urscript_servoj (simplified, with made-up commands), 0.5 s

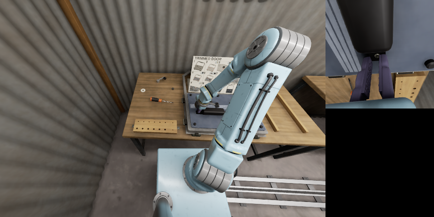R joints 27 35 21 130 -42 23 -76, 439 -70 103, 0 0 -100, -100 -8 0, 13. Torso joints 565. Base. Head 0 55. Camera 12 185 741, 57 0 -82, 0 -100 0
servoj([0.4774, 0.6120, 0.3641, 2.2694, -0.7308, 0.4065, -1.3298])
rq_move(209)
set_torso([0.565])
set_base([0.000, 0.000, 0.0000])
set_head([0.0004, 0.9607])

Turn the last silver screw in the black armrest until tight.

servoj([0.6763, 0.6870, 0.6094, 2.2553, -1.0694, 0.5393, -2.2469])
